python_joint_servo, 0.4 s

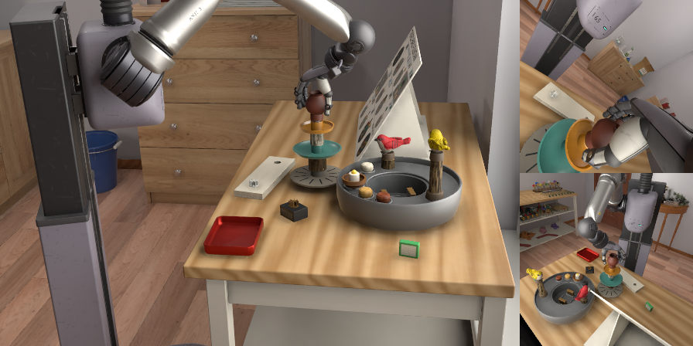R joints 136 -11 -4 83 -137 85 32, 458 -37 189, -2 10 -100, -67 74 8, 57, tips 13 4 104, 18 74 105, 3 74 105, -11 75 102. Torso joints 758. Base. Camera 111 -1516 672, 13 91 -39, 99 -16 -5
arm.servo_j([2.373, -0.188, -0.071, 1.450, -2.392, 1.484, 0.565])
arm.gripper.move(0.057)
arm.move_thumb(0.013, 0.004, 0.104)
arm.move_index(0.018, 0.074, 0.105)
arm.move_middle(0.003, 0.074, 0.105)
arm.move_ring(-0.011, 0.075, 0.102)
torso.move(0.758)
base.move(0.000, 0.000, 0.000)

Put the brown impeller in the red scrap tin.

arm.servo_j([2.461, -0.191, -0.080, 1.415, -2.394, 1.591, 0.629])
arm.gripper.move(0.058)
arm.move_middle(0.003, 0.075, 0.105)
arm.move_ring(-0.010, 0.075, 0.102)
